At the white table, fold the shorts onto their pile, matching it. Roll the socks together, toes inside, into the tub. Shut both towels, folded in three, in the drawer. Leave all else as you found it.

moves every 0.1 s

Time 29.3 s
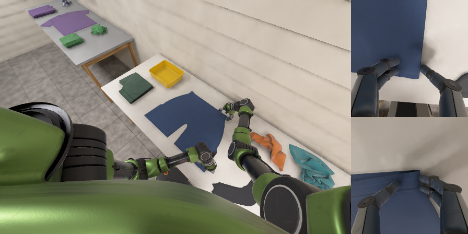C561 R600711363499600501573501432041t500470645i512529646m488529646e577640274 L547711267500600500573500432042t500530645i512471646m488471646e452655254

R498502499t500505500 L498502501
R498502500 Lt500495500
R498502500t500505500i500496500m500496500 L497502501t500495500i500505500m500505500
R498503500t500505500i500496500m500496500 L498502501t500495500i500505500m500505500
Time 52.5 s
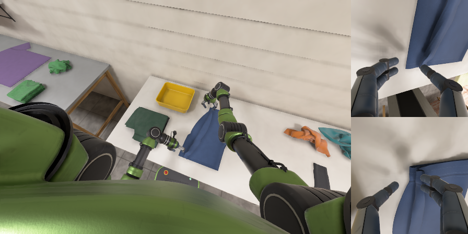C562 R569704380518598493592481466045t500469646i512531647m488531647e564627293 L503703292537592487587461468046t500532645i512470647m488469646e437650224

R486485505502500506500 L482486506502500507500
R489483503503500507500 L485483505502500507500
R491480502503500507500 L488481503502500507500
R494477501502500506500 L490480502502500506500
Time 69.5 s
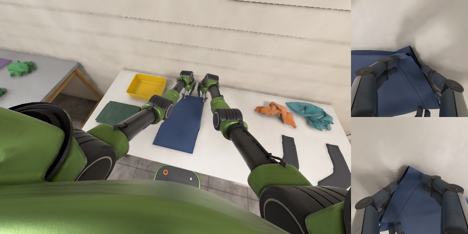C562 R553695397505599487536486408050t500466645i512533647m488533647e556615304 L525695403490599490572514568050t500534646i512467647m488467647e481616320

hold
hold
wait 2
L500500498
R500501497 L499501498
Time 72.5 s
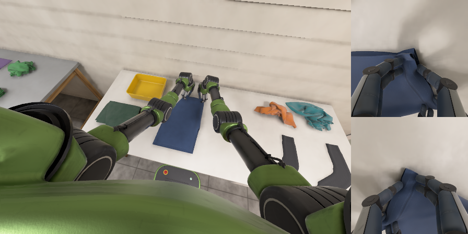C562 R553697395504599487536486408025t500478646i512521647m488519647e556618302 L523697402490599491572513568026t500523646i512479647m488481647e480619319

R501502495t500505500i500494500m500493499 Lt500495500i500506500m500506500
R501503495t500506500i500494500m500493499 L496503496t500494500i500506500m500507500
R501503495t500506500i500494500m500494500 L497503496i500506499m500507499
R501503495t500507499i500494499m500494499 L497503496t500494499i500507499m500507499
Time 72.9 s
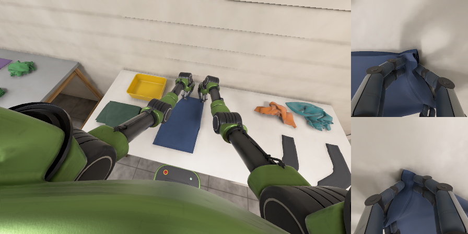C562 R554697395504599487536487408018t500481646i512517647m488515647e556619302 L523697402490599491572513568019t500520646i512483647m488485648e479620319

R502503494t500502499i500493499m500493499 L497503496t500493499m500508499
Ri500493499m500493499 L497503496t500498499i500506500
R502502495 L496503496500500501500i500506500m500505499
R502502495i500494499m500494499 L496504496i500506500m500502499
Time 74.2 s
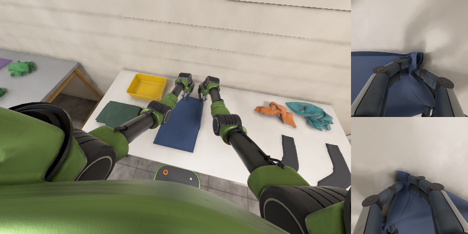C562 R554697394504599487536486408012t500478646i512505647m488508646e556621300 L522697401490599491572514568003t500514643i512495645m488493646e478622317

Rt500518493i500488493m500487494
Rm500489496 Lt500489496
Ri500492496m500490496
Rt500511496
R501502497 L498503498
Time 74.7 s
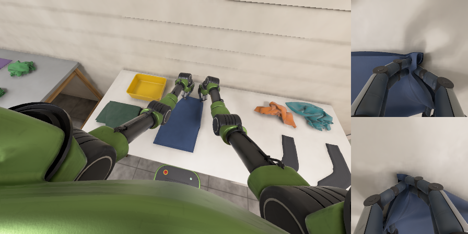C562 R554697394504599487536486408001t500484643i512500644m488505645e556621300 L522697401489599491572514568002t500514643i512495645m488493646e478622317

R501498496 L498499497500501500500
R500493494 L498495495
R499486491501499499500 L497487491500502499500
R498480487502498499500t500511496 L497480487500502499500t500489496
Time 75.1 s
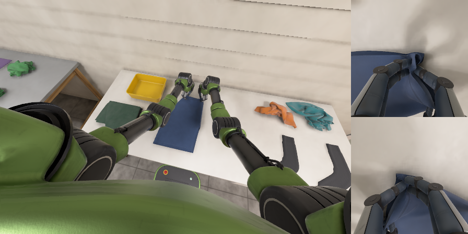C562 R553694392505599487536487408000t500485643i512499644m488501644e556623297 L521695399490599491573514567001t500513643i512496645m488494645e477624315

R497475483 L496474484501502499500
R497473481501498500500 L495473482501502499500
R497474481 L495474482501502499500t500489496
R497475481501498500500m500493497 L495475482500502499500
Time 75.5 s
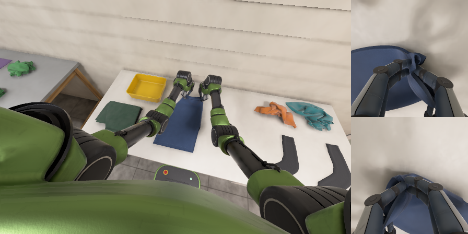C562 R552686387505599489538488408000t500486643i512499644m488501644e556631290 L520686394491599493575512565001t500513643i512496645m488494645e475631309

R497476481501498500500 L495475482500502499500
R497477481501498501500 L495475481500502499500t500488495
R496477480i500493497 L494476480501502499500
R496476479501499501500 L494476479
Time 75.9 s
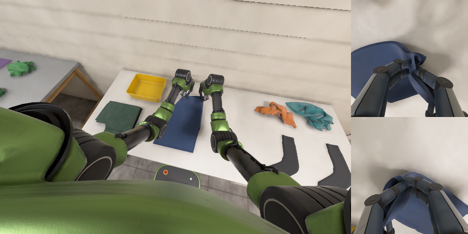C562 R551678380504600491540490409000t500485643i512499644m488501644e555635284 L519678388492600494576510564001t500513643i512496645m488494645e473635304

R496477479501499500500 L494477479501501499500
R496477479501498500500 L495477479500501499500
R496478479501498500500 L495477479500502498500
R496478479501498501500 L494477479500502499500
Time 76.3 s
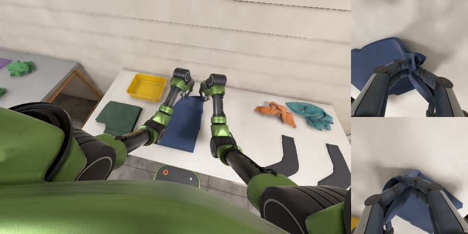C562 R550671374504600493542492410000t500485643i512499644m488501644e555639279 L517671381494600495578508562001t500513643i512496645m488494645e471639299

R496478479501498501500 L494477479501502499500i500508496
R496477479501498501500 L494478479501502499500
R496478478501498501500 L495478478501502499500
R496478478501498501500 L495478478500503499500m500510496
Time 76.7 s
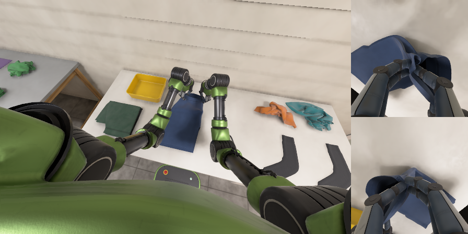C562 R548663367503600495544494410000t500485643i512499644m488501644e555641275 L516664375495600497579506561000t500513643i512496645m488495645e469642295

R496479478501497500500 L495478478500503499500
R496479479501497500500 L494479479500503499500
R496482481 L495482481501502499500
R497485484500499501500 L496486484
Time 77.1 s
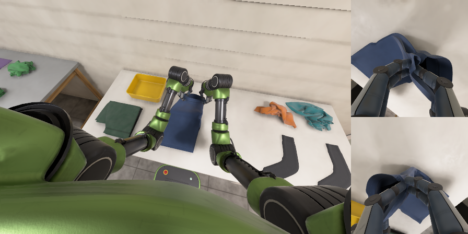C562 R547657361503600497547496412000t500485643i512499644m488501644e554643272 L514657368496600498581505558000t500513643i512496644m488495646e468643293

R498491490 L497490490
hold
R500498498 L499498498
hold
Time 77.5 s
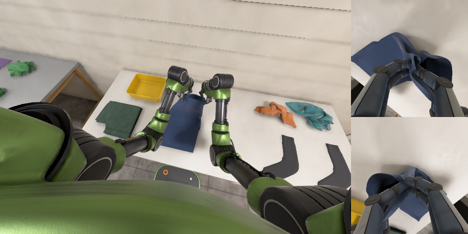C562 R546656359502600496547496412000t500485643i512499644m488501644e554644271 L514656367496600498581504558000t500513643i512496644m488495646e468644292

hold
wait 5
R499497496501499500500 L499496495500501499500
R498493492501498500500 L498492491
R496487485501497500500 L497487484501502498500
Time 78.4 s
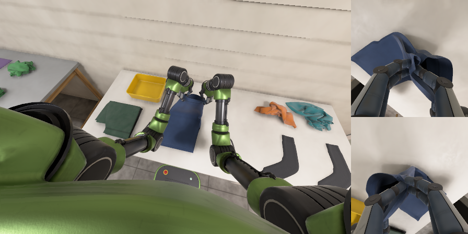C562 R546655358502600497547496412000t500485643i512499644m488501644e554644271 L514655366497600497581504558000t500513643i512496644m488495646e468644291

R494483480501497501500 L496483479501502498500
R493482476502497501500 L496482475501503498500
R493483475502497501500 L496481474501503498500
R493484474502496501500i500493497 L495483473501504498500
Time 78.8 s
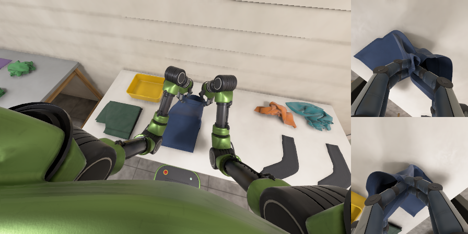C562 R544649351501600499551499414000t500486643i512499644m488501644e554646268 L512649358499600499583501555000t500513643i512496644m488495646e466646288

R493486472501496501500 L494485472501504498500
R493487471501496502500 L493487471501504498500
R493488471501496501500t500511496 L493488470500503498500
R494490470501496501500 L493489470500503498500
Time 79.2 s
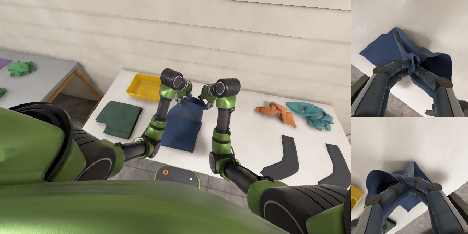C562 R542645342500600501555501416000t500486643i512499644m488501644e554648263 L510645349501600501586498552000t500513643i512496644m488495646e464648284

R493491470501496501500 L493491470500504499500
R493495469501497502500m500492497 L493495470501504498500
R493499469502497502500i500492496 L493500470501504498500
R494506470502496502500m500492496 L493505470501504498500
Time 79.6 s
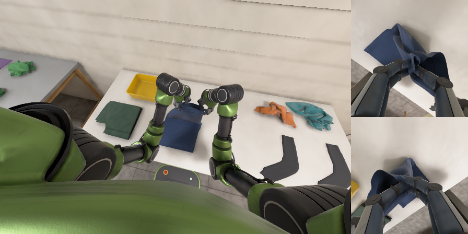C562 R539643332498600503558503419000t500486643i512499644m488501645e554650257 L508643340504600502588496548000t500513643i512496644m488495646e462650278

R494510471502496502500 L494510471501504498500
R494514473502496501500 L494514472501503498500
R494516474502497501500 L494517474501503497500
R494518474502497501500 L494517474501503497500
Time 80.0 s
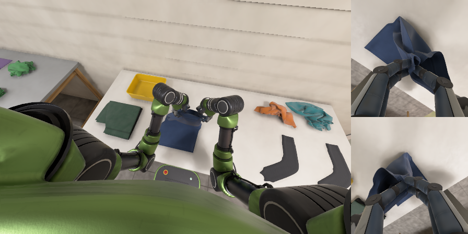C562 R537647324497600505562506421000t500486643i512499644m488501645e554653245 L506647331506600503589493544000t500513643i512496644m488495646e456653268

R495518474501497502500 L493517474500504498500
R495518474501497502500 L494517474500504498500
R495518475501497502500 L494518475500503498500i500508497
R495519475502497501500 L494519476501503498500
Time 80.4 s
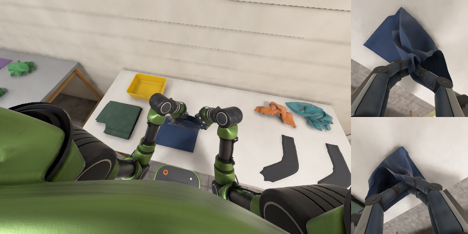C562 R536653316494600507564509424000t500486643i512499644m488501645e555655232 L504653322509600503591491540000t500513643i512496644m488495646e450655257

R494520476502497501500 L494520476501503498500
R494520476502496501500 L494520476501503498500
R495520476 L495520476501503498500
R495520477501497502500 L495520477501503498500
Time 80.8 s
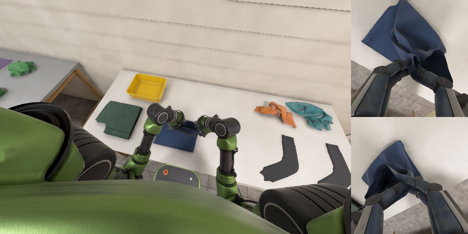C562 R534660308493599509567511427000t500486643i512499644m488501645e556654219 L503660315511599504592488537000t500513643i512496645m488495646e443654245

R495521477501497502500 L495521477501503498500
R495521477501497502500 L494521477501503498500
R495521477502497501500 L494521477500503498500
R495522477502497501500 L494521478500503498500
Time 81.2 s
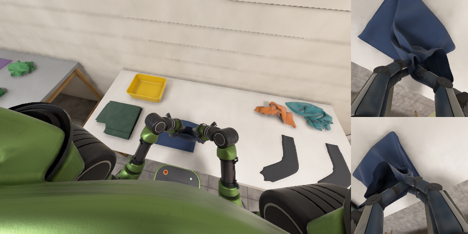C562 R532667301491599509569513429000t500486643i512499644m488501645e558652206 L501667308513599504593486534000t500513643i512496645m488495646e435652234

R495522478 L495522478500502498500
R496522478501498502500 L495522478501502498500
R496522478501497502500 L495522478501503498500
R496522478501497502500 L494522478501503498500
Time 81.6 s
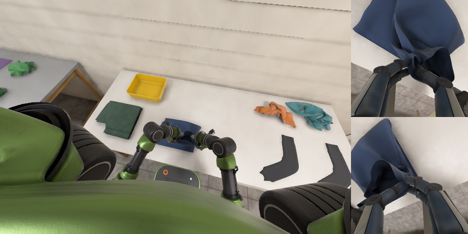C561 R531675294489599511571515431000t500486643i512499644m488501645e560648194 L499675301515599504594484531000t500513643i512496645m488495646e428648224

R495522478502497501500 L495521478501503498500
R495521478502497501500 L495521477501503498500
R495521477 L495521477
R495521477501497502500 L494521477500503498500
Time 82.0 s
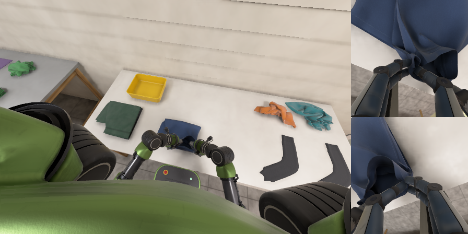C561 R529681287488598512573517434000t500486643i512499644m488501645e563644184 L498681294517598505594482528000t500513643i512496645m488495646e421643217

R496521478 L494520478500503498500
R496517481501497502500 L495517482
R497514485 L496514485500502499500
R498508491
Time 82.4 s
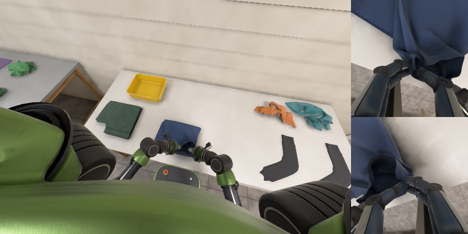C561 R528688280486598513574519436000t500486643i512499644m488501645e565639177 L496688288519598505595480525000t500513643i512496645m488495646e416639212

hold
R500501499 L500501499
hold
hold
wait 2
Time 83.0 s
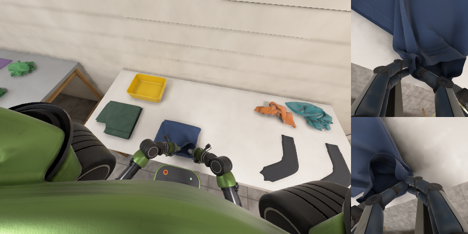C561 R527689279485598513575520437000t500486643i512499644m488501645e566638176 L496689286519598504595480525000t500513643i512496645m488495646e415638212

hold
R500500501 L501500501
R500501502 L502501502
hold
hold
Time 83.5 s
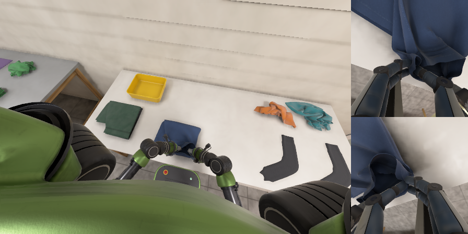C561 R527690279485598513575520437000t500486643i512499644m488501645e566639176 L496690286519598504595480525000t500513643i512496645m488495646e415639212

R500500500
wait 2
R500501499500500499500 L499501499500500501500
R500503498499500498500 L499503499500500502500
R500506497498500497500 L498506498499500504500
R500508496496500496500 L498508497499500505500
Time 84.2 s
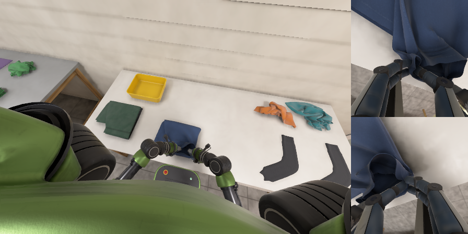C561 R527690279487598512575518436000t500486643i512499644m488501645e567639177 L496691286517598504595482525000t500513643i512496645m488495646e414639213

R500509497496500496500 L498508497499500505500
R500507497497499496500 L498506498499500504500
L499504499
L499502499
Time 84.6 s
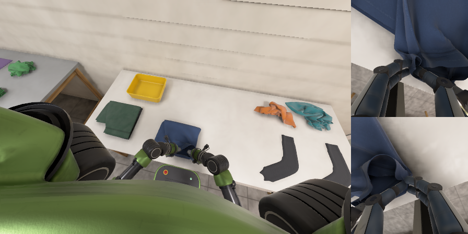C561 R527693278491599508576512436000t500486643i512499644m488501645e569640179 L495693285513599503596487525000t500513643i512496645m488496646e413640215

hold
hold
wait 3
R501500500t500505498i500501499m500500499 Lt500495498i500500499m500501498
Rt500494501i500517502m500515501 Lt500507501i500486502m500487501
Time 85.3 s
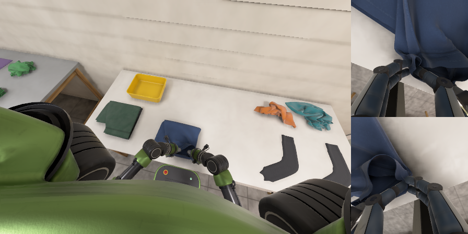C561 R527693278491599508576512436000t500486643i512500644m488502645e570640179 L495693285512599503596487525001t500513644i512495645m488495645e413640216

Rt500486502i500525502m500522501 Lt500515502i500477502m500478501
R500500500t500484502i500524502m500523502 Lt500517502i500476502m500477501
Ri500517501m500517501 Lt500512501i500485500m500485500
Rt500496501m500509501 Lt500505500i500494500m500494500
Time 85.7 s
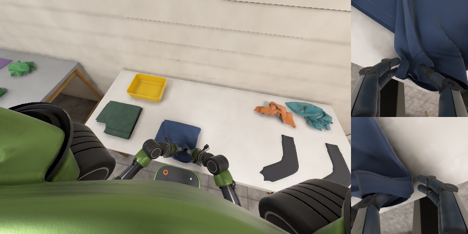C561 R527693277491599508576512436037t500471645i512525647m488526646e569640179 L495693285512599503596487525040t500529645i512472647m488473646e413640216

Rm500504500 Lt500501500
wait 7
R501501497499500499500 L498501498500501502500
R502502494498500498500 L496502495500501503500
R504503489496499497500 L492503492499502505500
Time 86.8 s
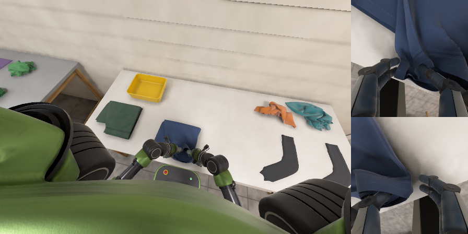C561 R528693277492599507576511436040t500471646i512528647m488528646e570639179 L494694284511599503596489524040t500529645i512472647m488472646e413640216

R505504486495499496500 L488503489499502506500
R507503484495498495500 L486502488499502507500
R507502483496498496500 L485501488499502506500
R508501483497498497500 L485500488499502505500
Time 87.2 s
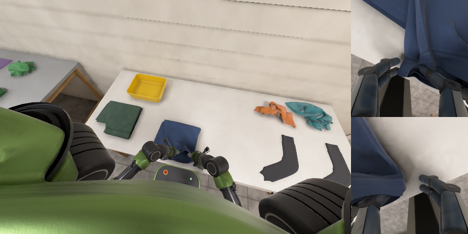C561 R530694272497600502578504437040t500471646i512528647m488528646e572638178 L490694281504600502597496522041t500530645i512472647m488472646e409638216

R508500483498499498500 L484500488
R509500484499499498500 L482501489499501503500
R510499485499499498500 L482500491499501502500
R512497487 L482497495
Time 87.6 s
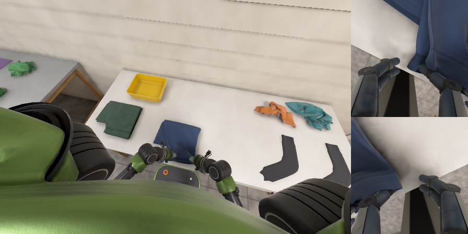C561 R533695266499600501579501438040t500471646i512528647m488528646e572635173 L484694277500600501598499521041t500530645i512472647m488472646e407634211

R513493490 L483493498
R513489493 L485489500
R512486495t500500499 L487486500
R511484496 L488484501
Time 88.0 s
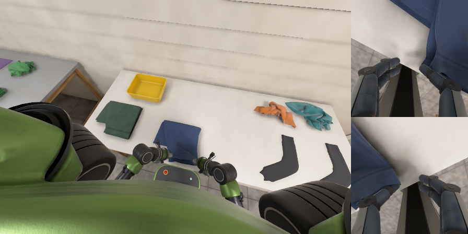C561 R537691263500600500579500439040t500471646i512528647m488528646e566632168 L479691277500600500598500520041t500530645i512472647m488472646e412632203

R511483496 L489483501
R511483497 L490483502
R510483498 L491483502
R508486498 L492487502
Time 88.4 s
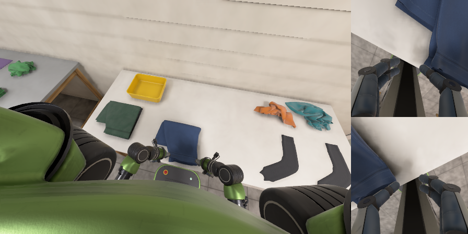C561 R540686262500600500579500439040t500471645i512528647m488528646e557630165 L476686277500600500598500520041t500530645i512472647m488472646e418630197

R506489499 L494490502
R504494499 L496495502
hold
hold
